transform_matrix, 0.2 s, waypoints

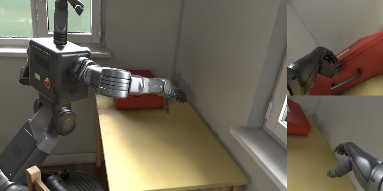R 360 -440 202, 31 5 -95, 94 13 31, 76, tips 15 1 125, 21 92 125, 4 92 126, -13 93 122, -28 94 107. L 449 129 105, 65 -42 -64, -53 35 -77, 22, tips 15 -28 124, 21 -66 125, 4 -66 125, -13 -66 122, -27 -68 109. Base. Camera -631 -1175 818, 66 62 -43, 71 -70 8
right matrix: -0.140 0.941 0.308 0.360 0.990 0.131 0.048 -0.440 0.004 0.312 -0.950 0.202; gripper: 0.076; thumb: 0.015 0.001 0.125; index: 0.021 0.092 0.125; middle: 0.004 0.092 0.126; ring: -0.013 0.093 0.122; little: -0.028 0.094 0.107
left matrix: -0.544 -0.533 0.648 0.449 -0.839 0.351 -0.415 0.129 -0.006 -0.769 -0.639 0.105; gripper: 0.022; thumb: 0.015 -0.028 0.124; index: 0.021 -0.066 0.125; middle: 0.004 -0.066 0.125; ring: -0.013 -0.066 0.122; little: -0.027 -0.068 0.109
base: 0.000 0.000 0.000

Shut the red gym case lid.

right matrix: -0.140 0.941 0.308 0.360 0.990 0.131 0.048 -0.440 0.005 0.312 -0.950 0.202; index: 0.021 0.093 0.125
left matrix: -0.544 -0.542 0.641 0.447 -0.839 0.349 -0.417 0.130 0.002 -0.765 -0.644 0.104; gripper: 0.025; thumb: 0.015 -0.025 0.124; index: 0.021 -0.068 0.125; middle: 0.005 -0.067 0.125; ring: -0.013 -0.068 0.122; little: -0.027 -0.070 0.109
